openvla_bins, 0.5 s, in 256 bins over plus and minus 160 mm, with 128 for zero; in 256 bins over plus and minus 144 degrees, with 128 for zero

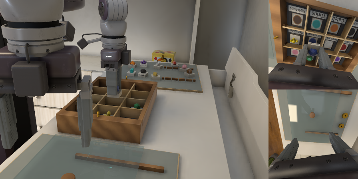R -120 64 346, -2 93 37, 100 0 6, 94. L -59 -4 733, -2 93 37, 20 -36 91, 35. Base. Camera 361, 2 -93 -37

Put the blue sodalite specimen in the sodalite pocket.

128 128 128 128 128 128 255 127 135 128 128 129 129 1 128 128 128
